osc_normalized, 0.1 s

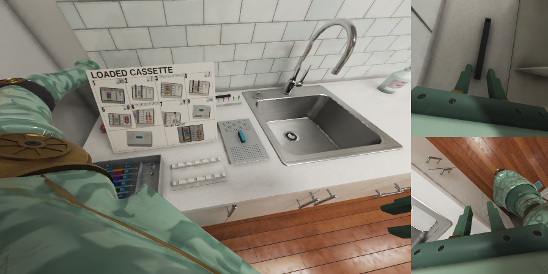R 364 -230 169, 0 0 -100, -99 -17 0, 30. L 409 651 37, 38 -42 -83, -74 -68 1, 30. Base. Head 34 50. Camera 128 43 465, 53 36 -77, 55 -83 0

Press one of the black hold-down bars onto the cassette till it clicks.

[0.000, 0.000, 0.000, 0.000, 0.000, 0.000, 0.46, 0.012, -0.013, -0.027, -0.003, 0.001, -0.004, 0.45, 0.000, 0.000, 0.000, 0.000, 0.000]
